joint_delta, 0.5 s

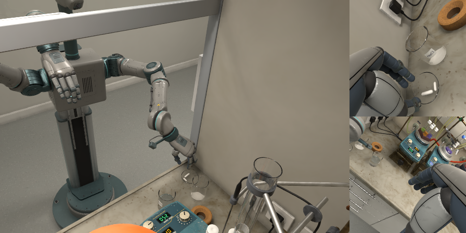R joints 151 44 74 91 -36 -105 69, 488 -141 1287, 0 0 -100, 98 18 0, 93, tips 15 -10 122, 21 103 119, 4 105 123, -13 105 119, -28 101 98. L joints 106 21 67 58 -81 -92 97, 727 204 981, -4 16 -99, -84 -54 -5, 27, tips 15 -27 123, 24 -70 123, 6 -68 124, -9 -31 79, -18 -33 70. Torso joints 767. Camera 1311 -324 1784, -64 50 -59, 56 82 8

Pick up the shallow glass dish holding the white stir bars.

L457450491374529504542547t500524499i500477499m500476499r500500500l500500501
